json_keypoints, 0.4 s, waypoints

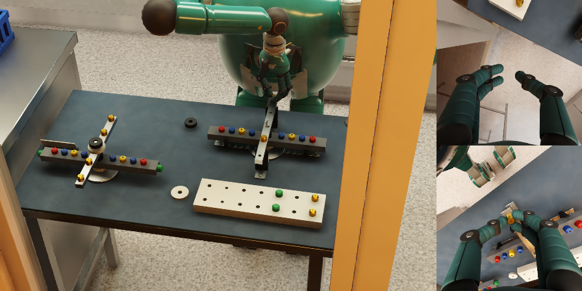R 273 18 98, 1 -1 -100, 51 86 0, 5, tips 0 -12 145, 12 12 146, -12 10 146. L 555 296 151, 4 0 -100, -94 -34 -3, 19, tips 0 19 145, 12 -17 147, -12 -17 146. Base. Camera 1830 212 1303, -73 -17 -66, -19 98 -4
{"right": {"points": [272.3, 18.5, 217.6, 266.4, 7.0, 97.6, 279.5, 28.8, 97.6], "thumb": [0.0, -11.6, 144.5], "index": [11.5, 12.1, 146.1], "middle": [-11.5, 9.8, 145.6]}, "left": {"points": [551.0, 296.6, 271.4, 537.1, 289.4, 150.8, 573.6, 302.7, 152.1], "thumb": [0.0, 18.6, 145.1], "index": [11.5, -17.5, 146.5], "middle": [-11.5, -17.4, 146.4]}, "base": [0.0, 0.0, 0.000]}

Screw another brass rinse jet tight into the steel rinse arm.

{"right": {"points": [271.8, 19.4, 217.8, 263.2, 15.6, 97.7, 281.8, 22.9, 97.9], "thumb": [0.0, 7.8, 134.6], "index": [11.5, -5.0, 138.3], "middle": [-11.5, -3.9, 139.6]}, "left": {"points": [550.8, 296.7, 271.2, 536.9, 289.4, 150.6, 573.5, 302.8, 151.9], "thumb": [0.0, 18.4, 145.0], "index": [11.5, -17.3, 146.6], "middle": [-11.5, -17.2, 146.4]}}
